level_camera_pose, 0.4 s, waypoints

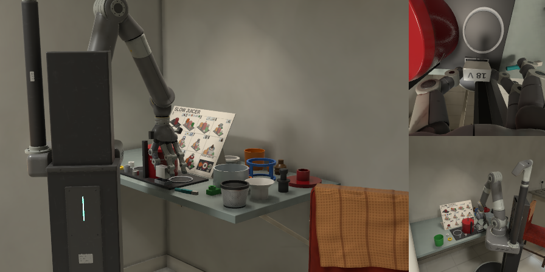R -169 498 2111, 0 100 0, 67 0 -74, 53, tips 0 -39 175, 30 95 176, 0 37 178, -30 94 176. Base. Camera 1317, 0 17 98, 100 1 0
R458624778500600500567500426053t500500500i500500500m500500500r500500500 B500500500

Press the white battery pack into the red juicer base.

R457625778500600501566501425038t500531490m500454481
